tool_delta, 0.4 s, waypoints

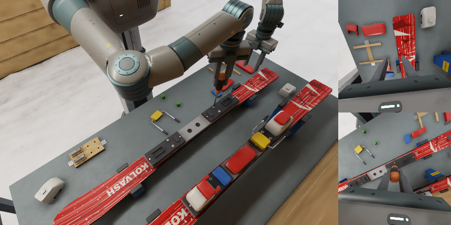R 176 538 525, 0 100 0, 100 0 8, 29. L 385 657 744, 0 100 0, 62 0 -78, 50. Base. Camera 801, -3 81 58, 100 4 0

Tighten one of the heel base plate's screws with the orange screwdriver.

R499499504499500530471 L500501499 B500500500
